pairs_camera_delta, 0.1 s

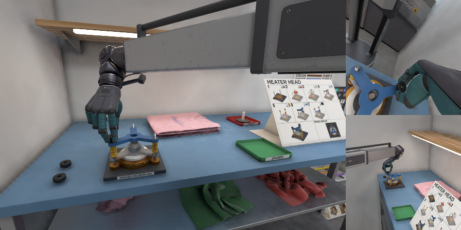R -165 56 443, -3 96 26, 4 26 -96, 21, tips 15 29 122, 24 63 123, 6 66 122, -8 30 75, -17 31 66. Base. Camera 291, 2 -96 -26

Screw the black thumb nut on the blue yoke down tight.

position x=+0 y=+0 z=-1 rotation rx=-0.3 ry=+15.6 rz=+4.2 grip=-15 thumb thumb_x=+1 thumb_y=+13 thumb_z=-4 index index_x=-1 index_y=-7 index_z=-2 middle middle_x=+0 middle_y=-5 middle_z=-2 ring ring_x=+0 ring_y=-1 ring_z=-4 little little_x=+1 little_y=+0 little_z=-4 | base forward=+0 left=+0 turn_left=+0.0
